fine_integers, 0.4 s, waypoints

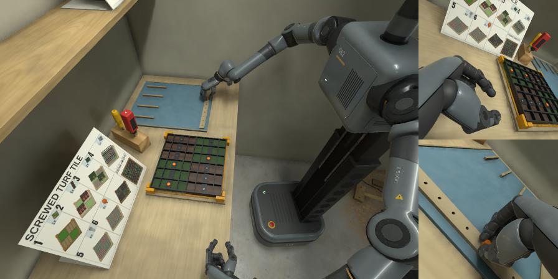R 553 -448 894, 7 0 -100, 99 10 7, 4, tips 17 36 124, 24 56 124, 6 57 124, -14 43 56. L 543 403 1009, -16 -90 -41, -98 10 18, 11, tips 17 -27 123, 25 -65 125, 6 -44 75, -13 -40 67. Base. Camera 586 563 1726, -3 -63 -77, -100 4 0
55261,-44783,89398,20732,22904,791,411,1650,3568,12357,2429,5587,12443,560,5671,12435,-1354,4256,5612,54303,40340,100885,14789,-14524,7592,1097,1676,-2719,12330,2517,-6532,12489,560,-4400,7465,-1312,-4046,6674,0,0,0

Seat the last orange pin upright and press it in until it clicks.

55289,-44366,91960,20734,22915,802,0,1849,5165,11858,2335,4862,12160,560,4887,12061,-1344,4267,5592,54297,40375,100872,14786,-14523,7596,1092,1625,-2643,12310,2534,-6578,12476,560,-4400,7394,-1314,-4046,6684,-6,0,1
